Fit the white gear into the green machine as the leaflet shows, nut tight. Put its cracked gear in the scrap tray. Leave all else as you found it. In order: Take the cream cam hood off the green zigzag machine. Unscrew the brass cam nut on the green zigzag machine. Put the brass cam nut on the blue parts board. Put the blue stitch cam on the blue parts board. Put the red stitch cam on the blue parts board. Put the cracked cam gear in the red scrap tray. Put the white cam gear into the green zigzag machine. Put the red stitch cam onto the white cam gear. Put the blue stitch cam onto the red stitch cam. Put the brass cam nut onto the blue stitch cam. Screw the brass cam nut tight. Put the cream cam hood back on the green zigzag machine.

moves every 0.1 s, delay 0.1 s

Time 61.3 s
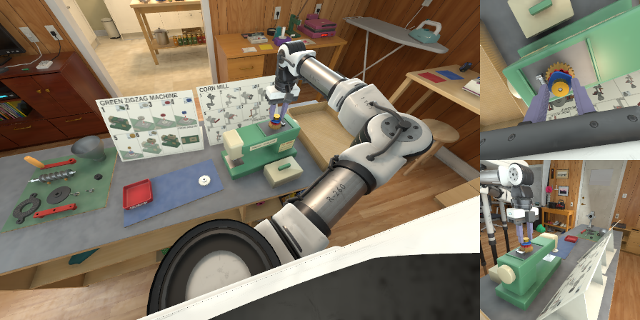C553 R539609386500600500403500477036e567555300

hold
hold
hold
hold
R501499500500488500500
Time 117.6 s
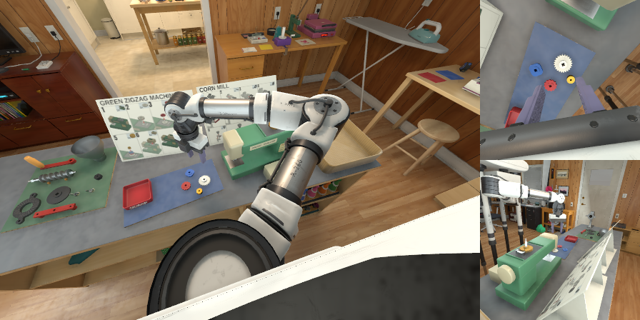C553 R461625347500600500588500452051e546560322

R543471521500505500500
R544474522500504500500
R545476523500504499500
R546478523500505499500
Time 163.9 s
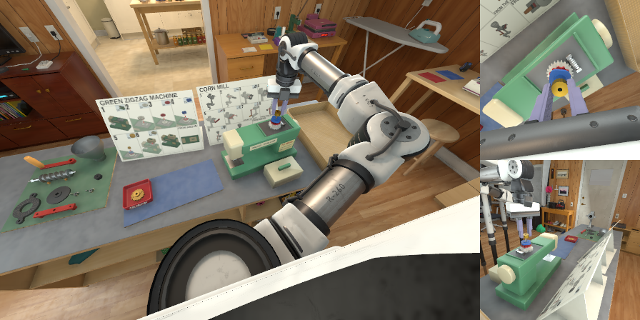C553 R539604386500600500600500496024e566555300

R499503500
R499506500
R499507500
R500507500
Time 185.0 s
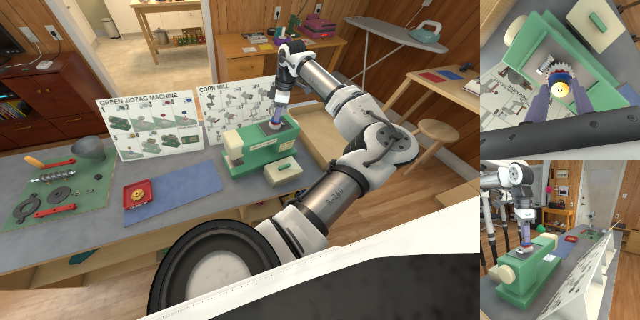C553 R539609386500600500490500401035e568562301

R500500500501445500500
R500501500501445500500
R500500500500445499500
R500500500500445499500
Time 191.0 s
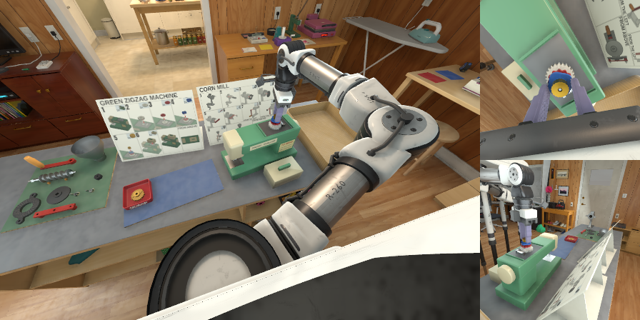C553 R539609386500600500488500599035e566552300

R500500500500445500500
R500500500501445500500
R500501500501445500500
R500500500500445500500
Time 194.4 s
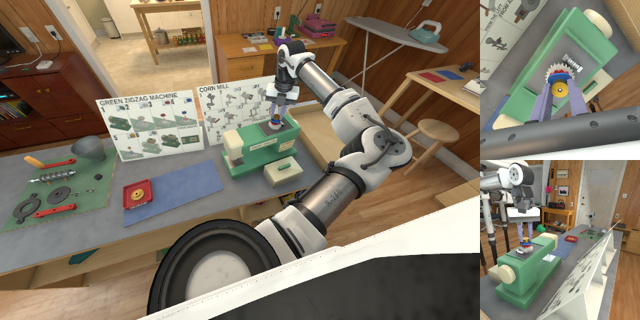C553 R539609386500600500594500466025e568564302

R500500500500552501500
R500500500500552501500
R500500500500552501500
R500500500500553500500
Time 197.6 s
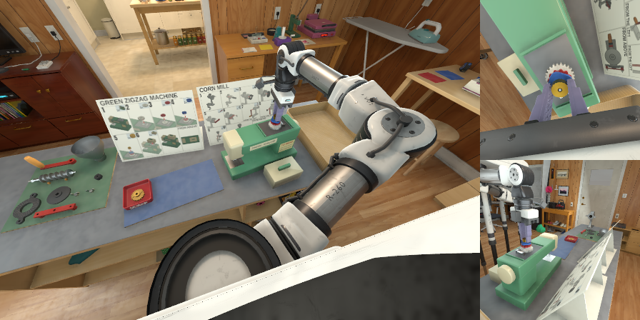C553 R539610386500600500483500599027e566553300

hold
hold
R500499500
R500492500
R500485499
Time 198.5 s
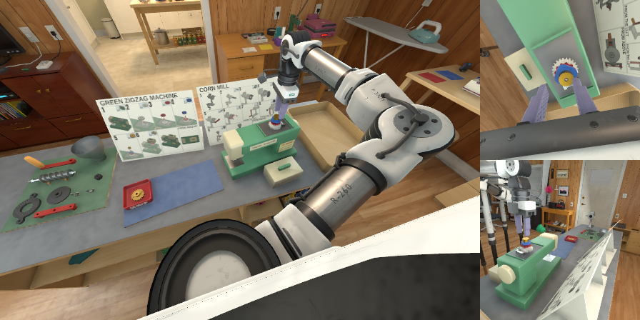C553 R540603382500600500480500598040e567549297

R514519460500495500500
R514528462500495500500
R512533465500495500500
R511538468499495500500
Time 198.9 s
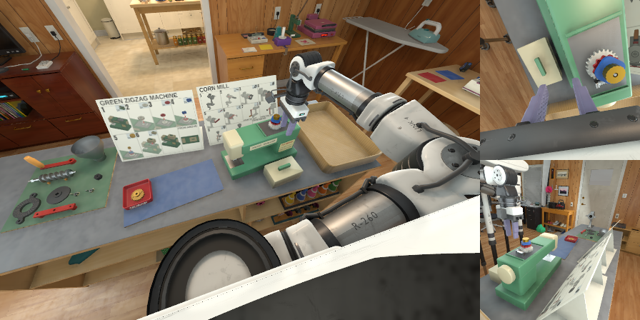C553 R546611365500600501473500596040e576552282

R510542473499494500500
R508544479500494500500
R506545485500495500500
R504542490500496500500
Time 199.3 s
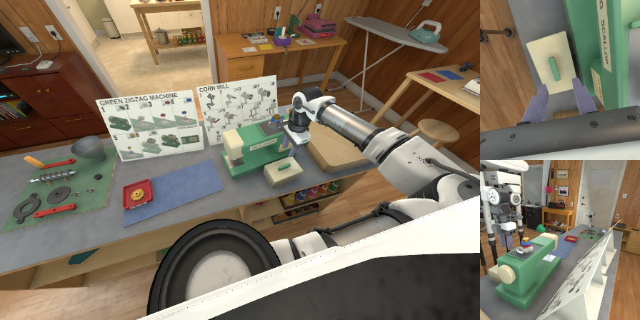C553 R550630354501600500465500594040e581560271

R502533494500497500500
R500522497500498500500
R500510499
R500503500500499500500
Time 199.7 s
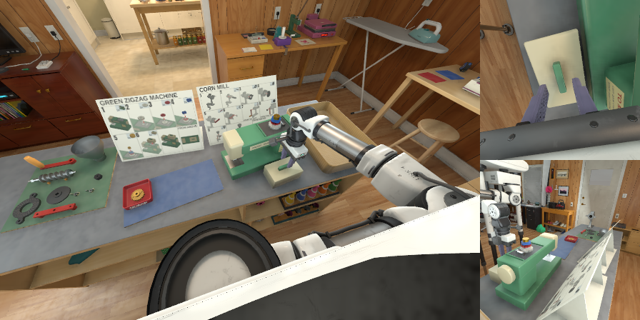C553 R551643352500600500461500592040e583567269

hold
hold
R500506501
R500513501
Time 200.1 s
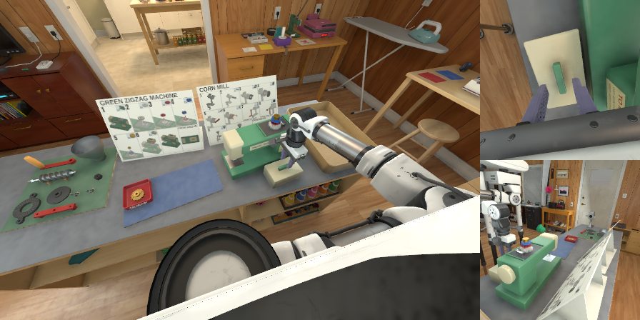C553 R551643352500600500461500592040e583567269

R500519500
R501521500
R501517500
R500511500
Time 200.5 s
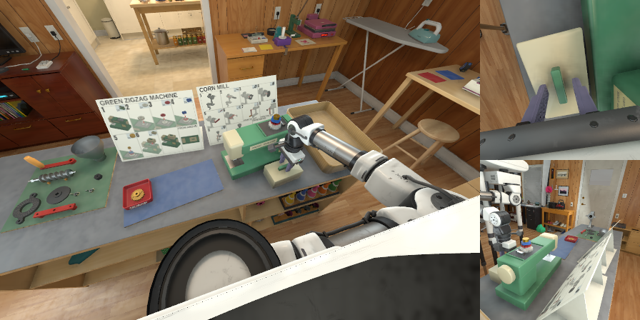C553 R551651352500600500461500592040e583571270

R500505500
R500502500
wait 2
R500500500500500500460
hold
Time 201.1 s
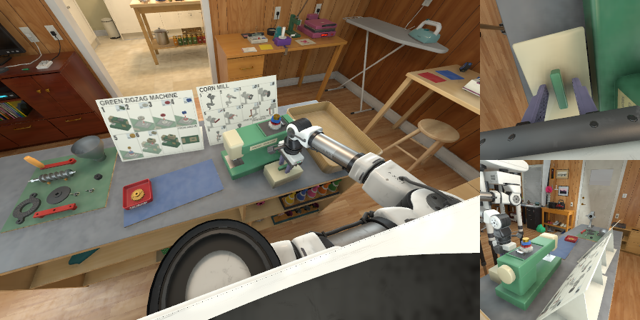C553 R551653352500600500461500592040e583572271

hold
hold
hold
hold
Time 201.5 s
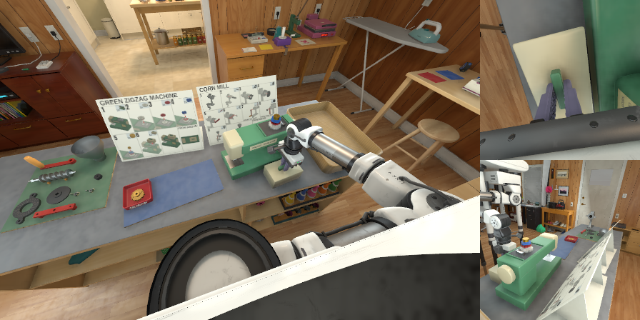C553 R551653352500600500461500592014e583572271

R500498500
R500491500
R500481500
R500468500e500487496
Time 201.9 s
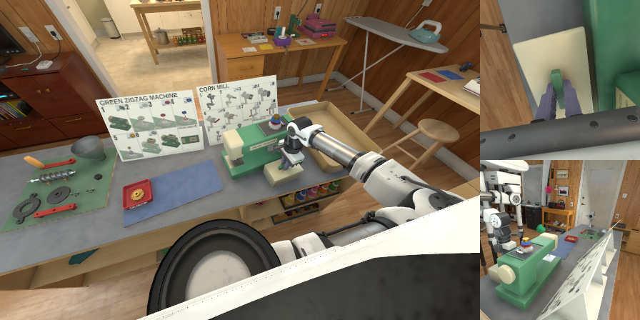C553 R551651352500600500461500592013e583572270

R500456500
R499449500
R499447500
R499446502
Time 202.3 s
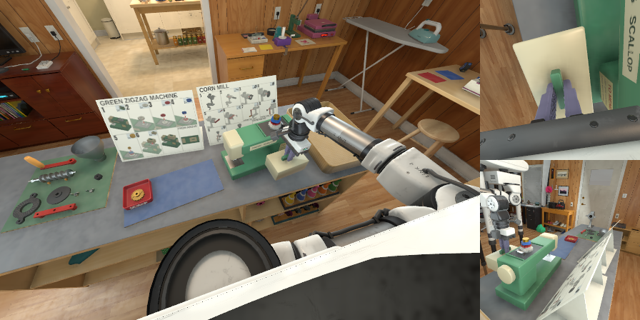C553 R551632352500600500461500592013e583563268

R498446506
R496447510
R495449514
R493451520
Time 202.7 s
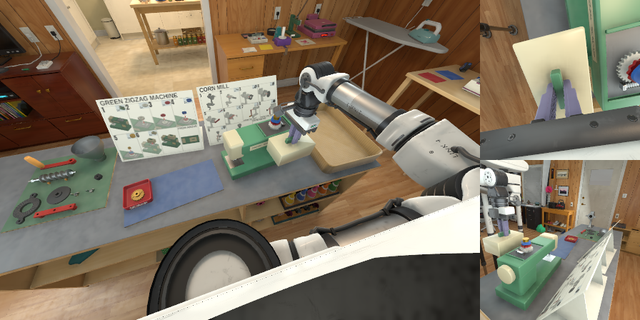C553 R550608355500600500461500592013e580552269

R491454526
R489459532
R487466538500499500500
R485476543
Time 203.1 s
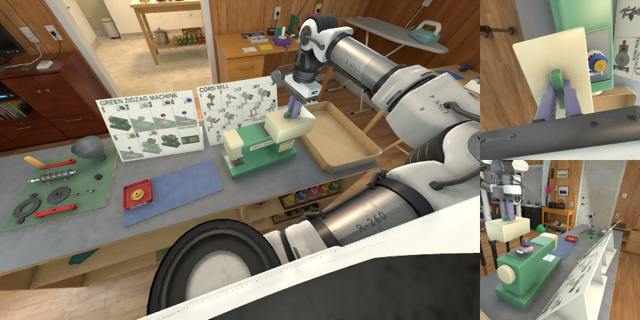C553 R545589368500600500461500592013e573543280

R485488544
R488504535
R492516524
R497522512
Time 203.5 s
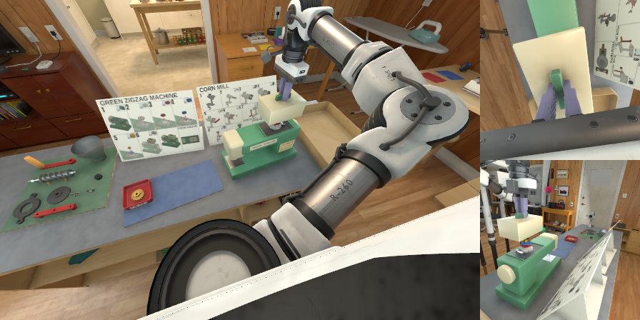C553 R540587384500600499460501592013e563542297

R499523504
R500522500
R500521499e506513500
R501518499
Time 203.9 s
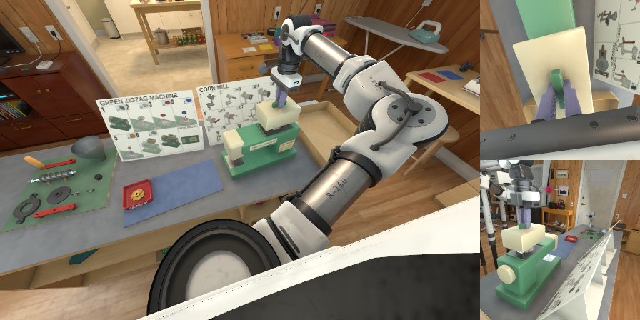C553 R539596386500600500460500592013e564546300

R500513500
R500507500
hold
hold
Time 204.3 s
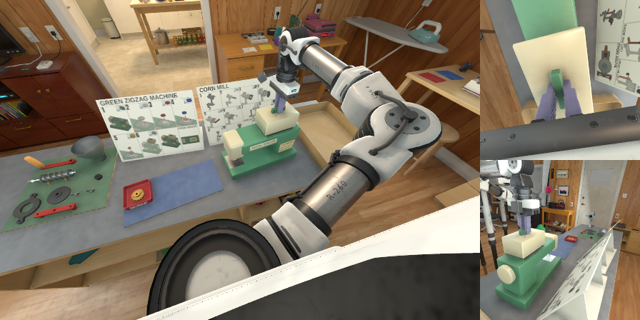C553 R539602386500600500460500592013e565550300

hold
R500503500
R501507500
R501509500500501500500
R500508500
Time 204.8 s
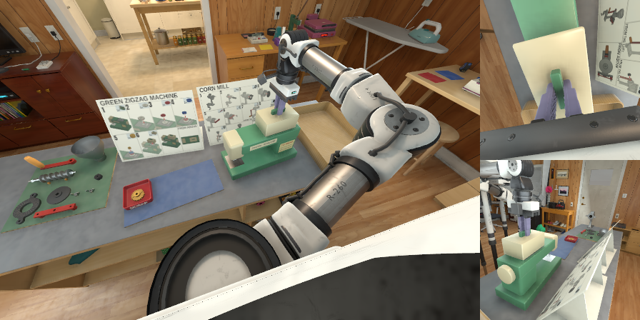C553 R539604386500600500460500592013e565551300

R500505500
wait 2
R501502500500500500540
R501501500500500500540
R501501500500500501540
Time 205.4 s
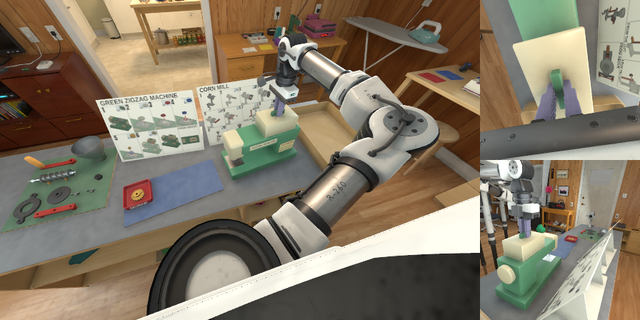C553 R539605386501600500461500592013e566552300

R501501500500500500540
R500501500500500500540
R500501500500500500530
hold
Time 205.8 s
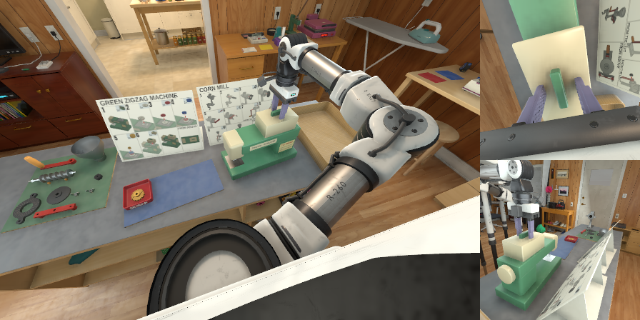C553 R539605386500600500461500592053e566552300

R500501500
hold
hold
R500496500
R499488500
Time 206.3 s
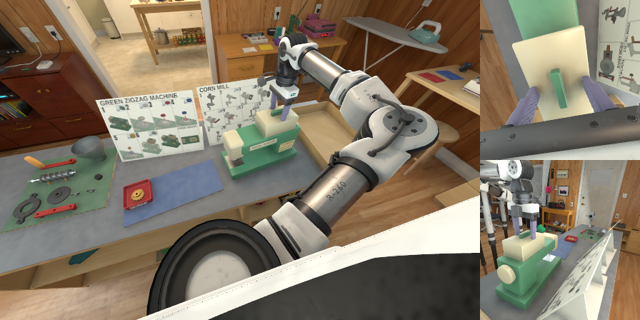C553 R539605386500600500461500592070e566552300

R501477497
R503468492
R508467482
R514472469
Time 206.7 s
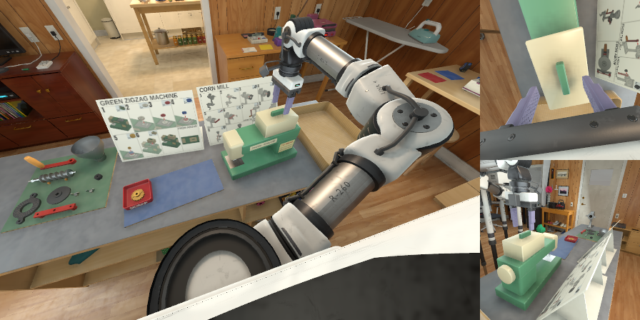C553 R540594384500600500461500592070e565547298

R515481465
R512489472
R507495483
hold
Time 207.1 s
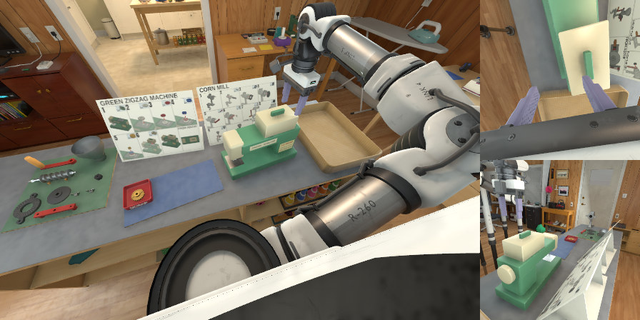C553 R546587371500600500461500592070e570542286

hold
hold
hold
hold
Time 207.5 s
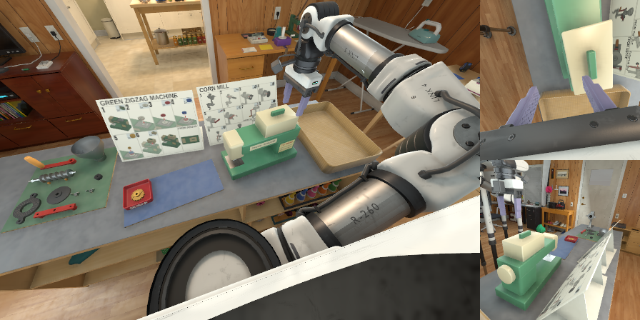C553 R546587370500600500461500592070e571542284

hold
hold
hold
hold
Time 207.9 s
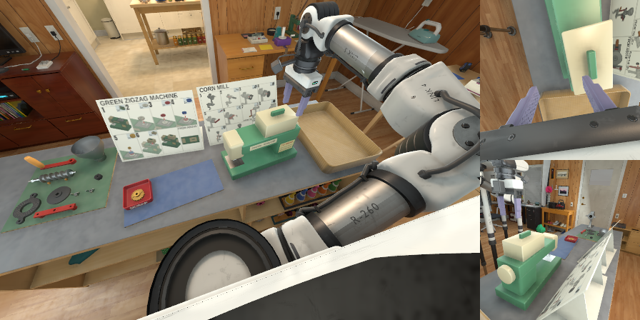C553 R546587370500600500461500592070e571542284

hold
hold
hold
hold
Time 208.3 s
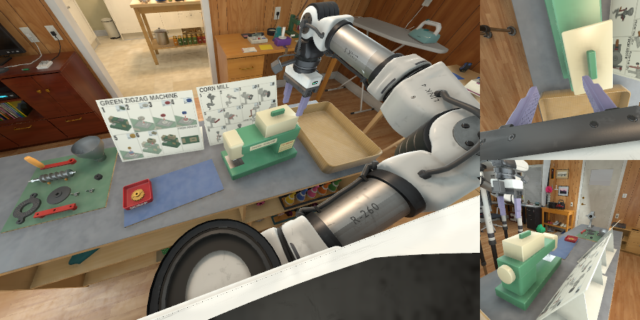C553 R546587370500600500461500592070e571542284

done
